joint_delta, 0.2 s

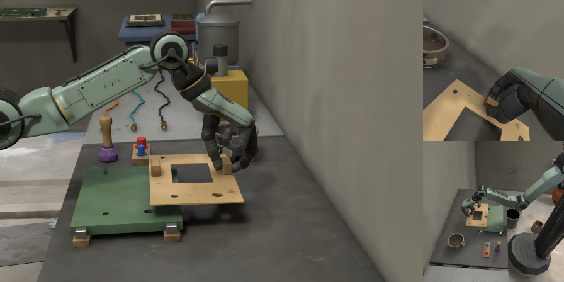R joints -9 27 88 -4 -82 6, 725 109 80, -6 0 -100, 100 4 -6, 12, tips 20 40 148, 31 71 150, 8 72 149, -14 52 67. Torso joints 685. Camera 645 -1110 517, 4 95 -31, 100 -4 -2

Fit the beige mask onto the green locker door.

R490434610492455511488t503525490i498487495m499490495r500500500
